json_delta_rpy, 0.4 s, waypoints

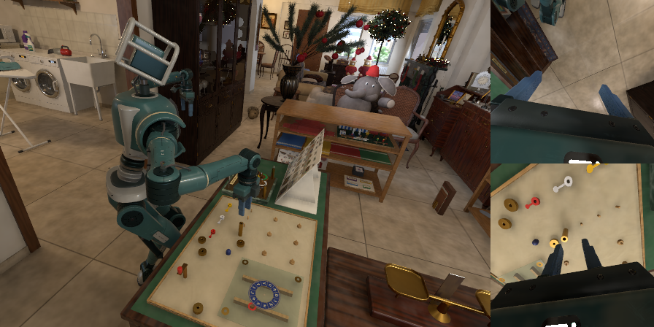R 281 -456 122, 2 0 -100, 85 53 1, 36. L 299 360 242, -1 0 -100, -9 100 0, 110. Base. Camera -107 -1097 714, 44 76 -47, 89 -46 9

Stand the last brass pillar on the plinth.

{"right": {"position": {"x": -15.4, "y": -13.2, "z": -20.6}, "rotation": {"roll": 0.0, "pitch": 0.0, "yaw": -1.5}}, "left": {"position": {"x": 0.5, "y": 0.1, "z": 0.6}}, "base": {"forward": -0.1, "left": 0.0, "turn_left": 0.0}}
